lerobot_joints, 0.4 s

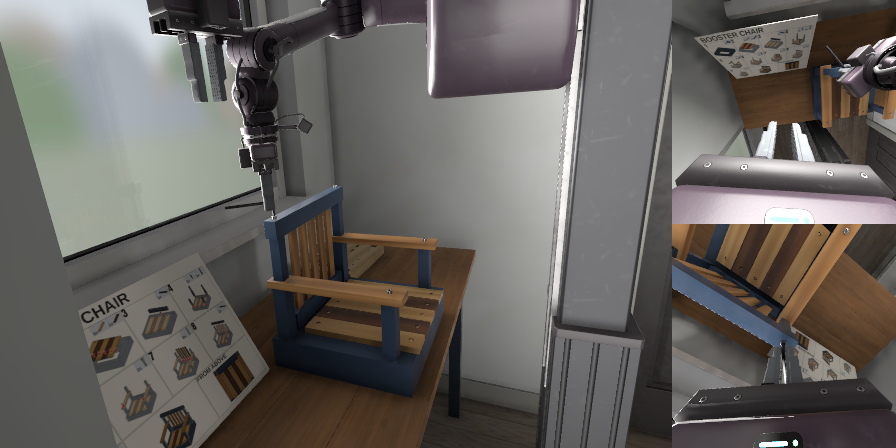R joints 95 0 -110 81 -71 7 134, 456 54 370, 0 0 -100, -61 79 0, 5. L joints 140 53 -122 122 -84 29 -42, 403 239 576, 0 0 -100, -24 -97 0, 20. Torso joints 947. Base. Camera 12 694 546, 41 -87 -29, -91 -41 -7
{"right_j1.pos": 94.7, "right_j2.pos": 0.3, "right_j3.pos": -110.0, "right_j4.pos": 81.4, "right_j5.pos": -70.9, "right_j6.pos": 7.5, "right_j7.pos": 133.7, "right_grip.pos": 4, "left_j1.pos": 140.0, "left_j2.pos": 53.3, "left_j3.pos": -122.1, "left_j4.pos": 121.8, "left_j5.pos": -83.9, "left_j6.pos": 28.7, "left_j7.pos": -42.2, "left_grip.pos": 19, "t1.pos": 946.9, "forward.pos": 0.0, "left.pos": 0.0, "turn_left.pos": 0.0}

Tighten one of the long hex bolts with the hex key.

{"right_j1.pos": 94.6, "right_j2.pos": 0.5, "right_j3.pos": -110.1, "right_j4.pos": 81.5, "right_j5.pos": -70.9, "right_j6.pos": 7.4, "right_j7.pos": 148.7, "right_grip.pos": 4, "left_j1.pos": 139.8, "left_j2.pos": 53.4, "left_j3.pos": -122.3, "left_j4.pos": 122.0, "left_j5.pos": -83.7, "left_j6.pos": 28.4, "left_j7.pos": -42.1, "left_grip.pos": 19, "t1.pos": 948.3, "forward.pos": 0.0, "left.pos": 0.0, "turn_left.pos": 0.0}
